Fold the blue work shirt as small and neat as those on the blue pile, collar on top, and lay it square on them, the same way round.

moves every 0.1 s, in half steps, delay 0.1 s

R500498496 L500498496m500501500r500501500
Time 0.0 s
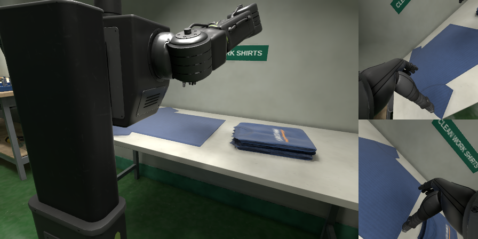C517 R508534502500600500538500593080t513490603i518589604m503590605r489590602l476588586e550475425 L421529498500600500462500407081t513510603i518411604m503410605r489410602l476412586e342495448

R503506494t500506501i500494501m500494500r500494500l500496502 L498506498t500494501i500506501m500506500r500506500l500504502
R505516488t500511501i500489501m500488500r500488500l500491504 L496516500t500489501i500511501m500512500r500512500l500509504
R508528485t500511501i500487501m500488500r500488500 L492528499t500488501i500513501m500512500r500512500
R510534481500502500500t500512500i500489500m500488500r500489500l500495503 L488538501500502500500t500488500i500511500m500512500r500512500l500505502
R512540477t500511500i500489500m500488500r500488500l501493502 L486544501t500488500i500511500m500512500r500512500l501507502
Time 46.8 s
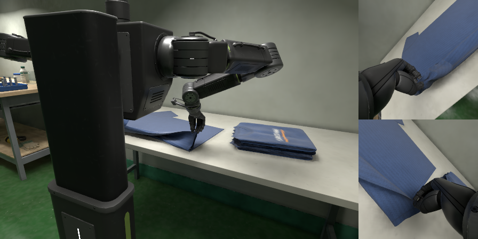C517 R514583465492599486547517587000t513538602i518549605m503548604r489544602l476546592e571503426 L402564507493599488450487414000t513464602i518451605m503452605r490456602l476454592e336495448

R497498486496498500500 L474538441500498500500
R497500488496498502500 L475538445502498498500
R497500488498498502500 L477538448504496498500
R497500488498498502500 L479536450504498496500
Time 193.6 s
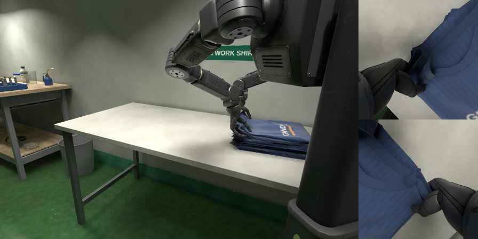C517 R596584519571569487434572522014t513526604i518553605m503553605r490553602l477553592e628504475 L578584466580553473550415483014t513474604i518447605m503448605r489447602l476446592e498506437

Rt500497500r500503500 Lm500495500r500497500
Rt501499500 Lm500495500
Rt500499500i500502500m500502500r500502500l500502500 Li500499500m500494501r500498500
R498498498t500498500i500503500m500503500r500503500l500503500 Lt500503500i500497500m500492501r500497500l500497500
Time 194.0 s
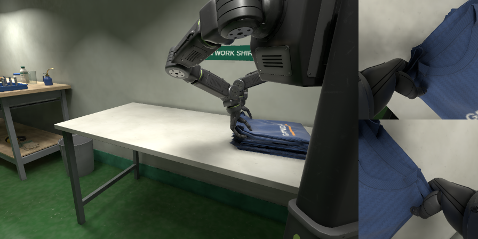C517 R596584519571569487434572522020t512523604i518556605m503556605r490556602l477558592e628504475 L578584466580553473550415483020t513477604i518445605m503446604r489444602l476442592e498506437

Rt500499500i500501500m500502500r500501500l500502500 L498498500t500501500i500498500r500498500l501498500
R496498498t500495500i500504500m500504500r500504500l500504500 L496498500t500505500i500495500m500489501r500495500l501495500
R496498500t500498500i500501500m500501500r500501500l500501500 L494498499t500502500i500499500m500491501r500498500l500499500
R494498499t500494500i500506500m500506500r500506500l500505500 L492498499t500506500i500495500m500487501r500495500l500495500
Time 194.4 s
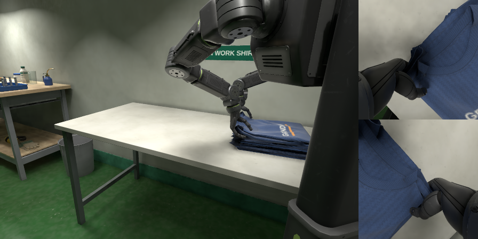C517 R596584519571569487434572522027t512519604i518559605m503559605r490559602l477561592e628504475 L578583466580553473550415483028t513481604i518440605m504441604r489440602l477438592e498506437

R492498499t500499500i500501500m500501500r500502500l500501500 L490496501t500502500i500499500m500490501r500499500l500499500
R490496501502500502500t500494500i500506500m500506500r500506500l500506500 L488496501t500506500i500494500m500486500r500494500l500494500
R488496501t500499500i500501500m500501500r500501500l500501500 L486496503t500501500i500499500m500490501r500499500l500498500
R486494503t500494500i500506500m500506500r500506500l500506500 L484496502t500506500i500494500m500485500r500494500l500494500
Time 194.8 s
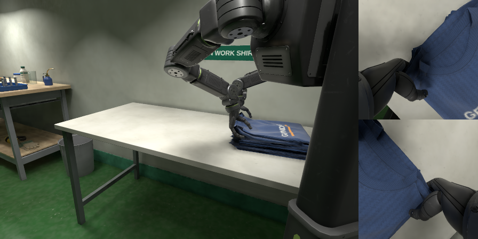C517 R594583520571570487434571523036t512515604i518564605m503564605r490564602l477566592e626504474 L576583467580553473550415483038t513485604i518436605m504434605r489436602l477434592e497506437

R482494502502500502500t500499500i500501500m500501500r500501500l500501500 L482496504t500502500i500499500m500490500r500499500l500499500
R480494504502500504500t500494500i500506500m500506500r500506500l500506500 L477496506t500506500i500494500m500485499r500494500l500495500
R477494506t501495500 L475496508m500487500l500496500
R473496505501500506500 L471496509t500504500
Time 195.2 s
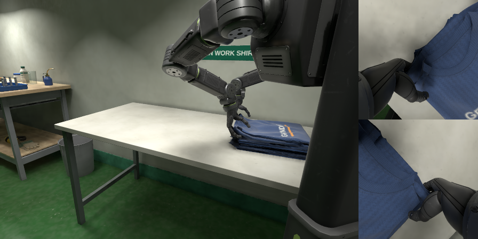C517 R591583521569571488432570523046t512510604i518569605m503569605r489570602l476572592e624504474 L573582468580553473550415483049t512490604i518431605m504427605r489430602l477428592e495505436

R471496507503500506500 L469498509
R469496507503500510500t500499500 L467498511m500492500
R469496509505500511500 L467498511m500496500
R469496509505500513500 L465498511m499497500
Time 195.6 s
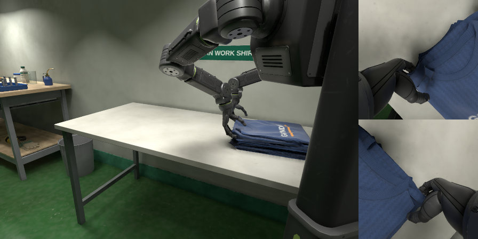C517 R586583523566574488429566524049t513508604i518570605m503570605r489571602l476572592e620505473 L568581470580553473550415483054t512492604i518430605m504423605r489429602l477427592e492504434

R469498507505500511500 L465498511m499499500
R467496507505500513500 L465498509m500505500
R467496507505500513500 L465496509m500508500
R469494507505500513500 L467496509e488492495
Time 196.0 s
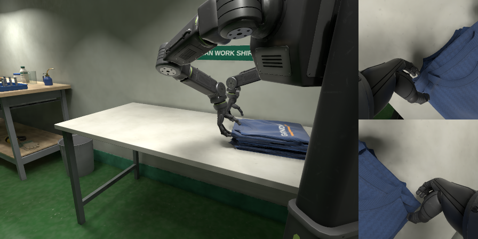C517 R580582524561579490425561526049t513508604i518570605m503570605r489571602l476572592e616505473 L562581471580553473550415483052t512492604i518430605m503425605r489429602l477427592e489504433

R469492507505500511500 L469492511m500504500
R473490507505500511500 L471492509
R473488505503498510500 L471490507
R477484506503498508500 L475486508
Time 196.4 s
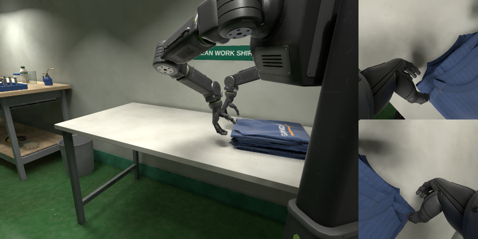C517 R575582526556583492422556527049t513508604i518570605m503570605r489571602l476572592e613505472 L557580473580553473550415483051t512492604i518430605m503429605r489429602l477427592e487502432

R480482504503500508500 L477484506
R484480502503500506500 L481484506
R488482501 L486486503
R492484499502500504500 L492488501
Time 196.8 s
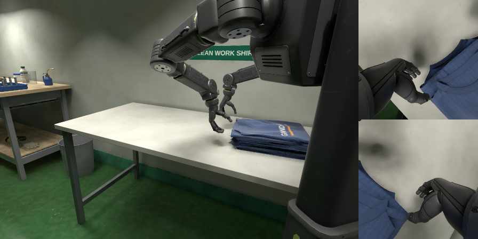C517 R571579528553585493419552527049t513508604i518570605m503570605r489571602l476572592e612504472 L554578475580553473550415482051t512492604i518430605m503429605r489429602l477427592e485501431

hold
hold
L500498498
hold
hold
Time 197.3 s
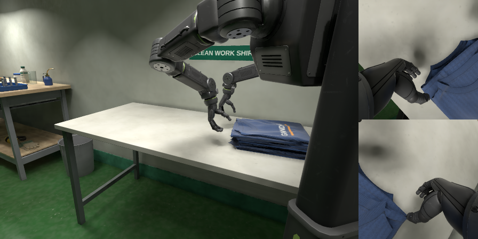C517 R571578528552585494419551528049t513508604i518570605m503570605r489571602l476572592e612503472 L553577475580553473550415483051t512492604i518430605m503429605r489429602l477427592e485501430

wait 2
R505498494 L502500498
R507498493
L504500498
hold
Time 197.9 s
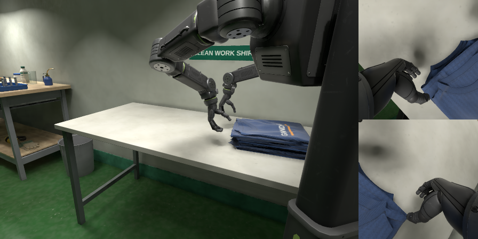C517 R571578528552585494419551528049t513508604i518570605m503570605r489571602l476572592e613503472 L553577475580553473550415483051t512492604i518430605m503429605r489429602l477427592e485501431

hold
hold
R502484496500500498500 L500488496
R502470496 L500478496498500498500
R504454496 L500466498
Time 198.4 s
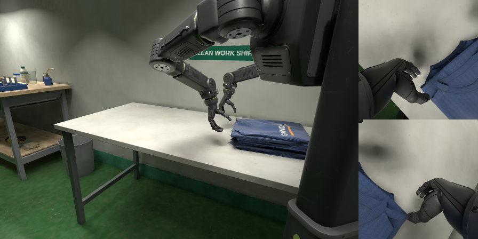C517 R571577528552585494419552528049t513508604i518570605m503570605r489571602l476572592e614503473 L553577475580553473550415483051t512492604i518430605m503429605r489429602l477427592e484500430

R507448495498500498500e519468516 L500460498
R507440495498500498500 L500454500500500498500
R509438493498500496500 L500448498500500496500
R509432493498500496500 L500446498498500496500e488472499
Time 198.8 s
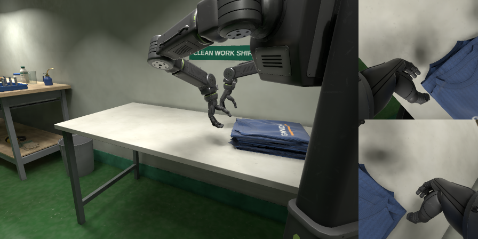C517 R572569527553584493420553527049t513508604i518570605m503570605r489571602l476572592e619497476 L553570475581552473549415483051t512492604i518430605m503429605r489429602l477427592e482497430

R511430493498500496500 L498442498498500496500
R513428493498500496500 L500440498498500496500
R515428491497500494500e513452509 L500436498498500496500
R517426490497500492500e511442509 L500436498498500496500
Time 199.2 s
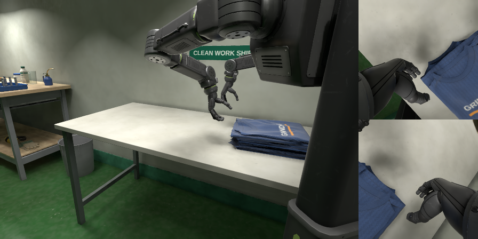C517 R574556527556583493421555527049t513508604i518570605m503570605r489571602l476572592e623491478 L553560475582550472547413484051t512492604i518430605m503429605r489429602l477427592e480492429

R517428488495500491500e505438509 L500434498499500494500
R520430484497502490500e507438507 L502436496497500494500
R524432482497502490500e512440505 L504434496497502494500
R526434478497500490500e514438503 L504436496497502494500e496486500
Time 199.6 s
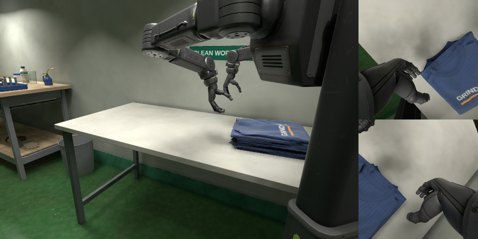C517 R576546525559580492424559526049t513508604i518570605m503570605r489571602l476572592e626480479 L553550475584547472545412485051t512492604i518430605m503429605r489429602l477427592e478488428

R528436477495500489500e514438499 L506438497499502494500e492476497
R529438475495500491500e516440498 L508440497499500494500
R529442473495502491500e515440495 L509442495499500494500
R529448473497502492500e515442493 L509446495497500494500
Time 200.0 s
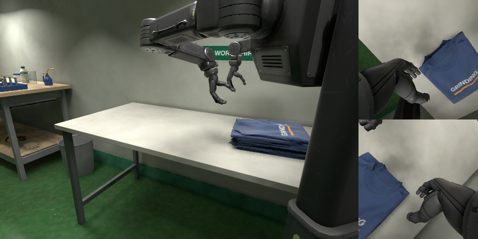C517 R581536521563577490427564525049t513508604i518570605m503570605r489571602l476572592e630469479 L554540474585544471542410486051t512492604i518430605m503429605r489429602l477427592e477484428

R529454473497500492500e513444491 L509450495499500494500
R529458473497500492500e509448491 L506454497499500494500
R527462474497500494500e507452491 L506458497
R524468476497500494500e505458490 L506464497498500496500
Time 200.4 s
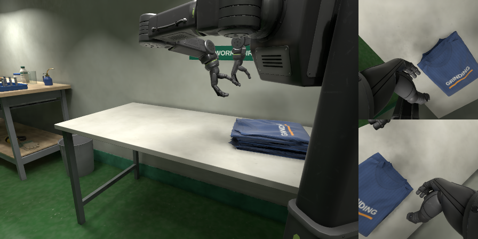C517 R585529517567574489430567524049t513508604i518570605m503570605r489571602l476572592e633460478 L555532474586541471539409487051t512492604i518430605m503429605r489429602l477427592e476481427

R522472480e505466492 L506468497498500496500
R515482485498500496500 L504478496
hold
hold
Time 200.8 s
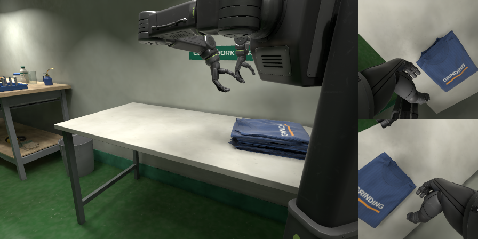C517 R588525515569572488432569523049t513508604i518570605m503570605r489571602l476572592e634455476 L556528474587539471537408487051t512492604i518430605m503429605r489429602l477427592e476480427

hold
hold
hold
hold
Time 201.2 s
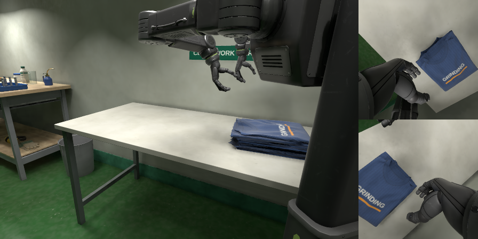C517 R588525515569571488432570523049t513508604i518570605m503570605r489571602l476572592e634455476 L556527474587539471537408487051t512492604i518430605m503429605r489429602l477427592e476480427

R500498498
hold
hold
hold
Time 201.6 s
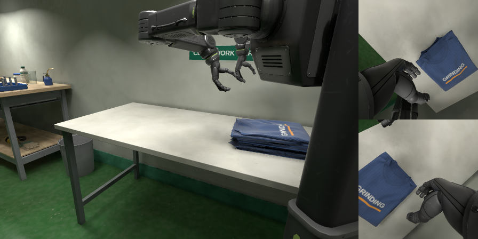C517 R588525515569571488432570523049t513508604i518570605m503570605r489571602l476572592e634455476 L556527474587539471537408487051t512492604i518430605m503429605r489429602l477427592e476480427

hold
hold
hold
hold
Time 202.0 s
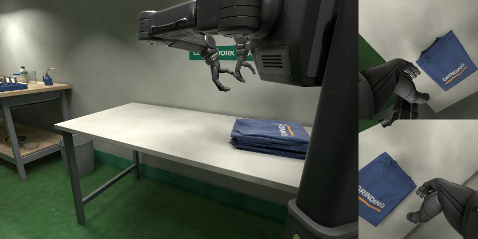C517 R588525515569571488432570523049t513508604i518570605m503570605r489571602l476572592e634455477 L556527474587539471537408487051t512492604i518430605m503429605r489429602l477427592e476480427

done
